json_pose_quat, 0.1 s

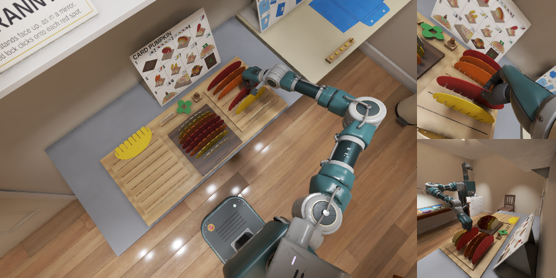R 553 -463 141, 0 0 -100, 100 1 0, 0, tips 15 41 124, 16 54 126, 6 44 71, -10 40 63, -21 39 57. Base. Camera 272 34 1082, 20 -19 -96, -65 -76 1
{"arm": {"position": [0.553, -0.463, 0.141], "rotation": [0.002, -0.704, -0.710, 0.001], "gripper": 0.000, "thumb": [0.015, 0.041, 0.124], "index": [0.016, 0.054, 0.126], "middle": [0.006, 0.044, 0.071], "ring": [-0.010, 0.040, 0.063], "little": [-0.021, 0.039, 0.057]}, "base": [0.000, 0.000, 0.000]}

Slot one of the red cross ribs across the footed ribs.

{"arm": {"position": [0.561, -0.453, 0.188], "rotation": [0.002, -0.691, -0.723, 0.001], "thumb": [0.016, 0.047, 0.122], "index": [0.017, 0.047, 0.124], "middle": [0.006, 0.044, 0.069], "ring": [-0.010, 0.040, 0.061], "little": [-0.021, 0.039, 0.056]}}
